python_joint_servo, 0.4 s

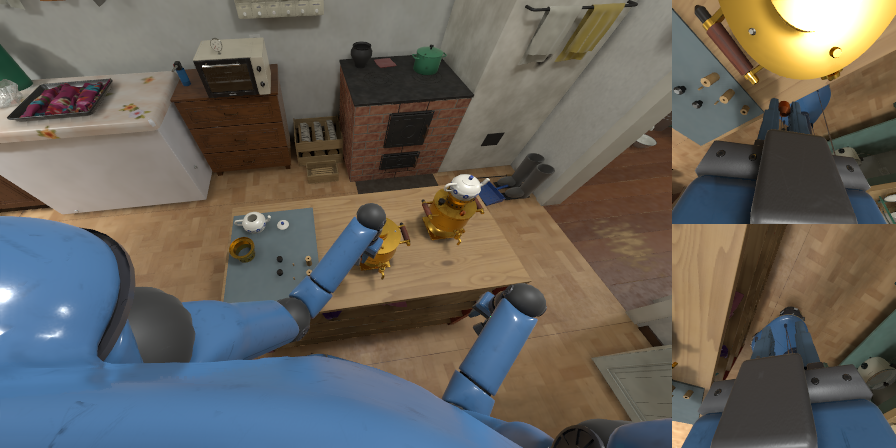R joints 26 -5 112 0 -103 5, 385 -364 170, 7 -4 -100, -52 -85 -1, 32. L joints -26 16 94 -1 -112 5, 480 27 211, -1 3 -100, -35 -94 -2, 17. Torso joints 832. Base. Head 14 56. Camera 100 18 947, 55 14 -83, 25 -97 0
right.servo_j([0.453, -0.080, 1.958, -0.002, -1.800, 0.094])
right.gripper.move(0.032)
left.servo_j([-0.451, 0.281, 1.647, -0.023, -1.947, 0.087])
left.gripper.move(0.017)
torso.move(0.832)
base.move(0.000, 0.000, 0.000)
head.move(0.251, 0.971)

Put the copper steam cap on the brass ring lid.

right.servo_j([0.453, -0.081, 1.959, -0.002, -1.801, 0.095])
left.servo_j([-0.492, 0.485, 1.398, 0.003, -1.880, 0.329])
left.gripper.move(0.000)
